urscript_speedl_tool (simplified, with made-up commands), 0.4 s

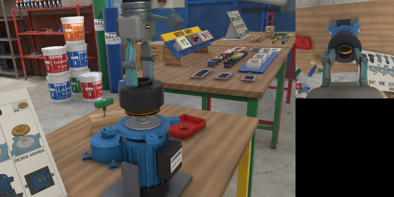R -24 149 609, 0 100 0, -54 0 -84, 53. Base. Camera 451, -2 31 95, 100 5 0

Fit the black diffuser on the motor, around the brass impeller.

speedl(in_tool([0.000, 0.000, 0.076, 0.00, 0.00, 0.00]), a=5)
rq_move(139)
set_base([0.000, 0.000, 0.000])
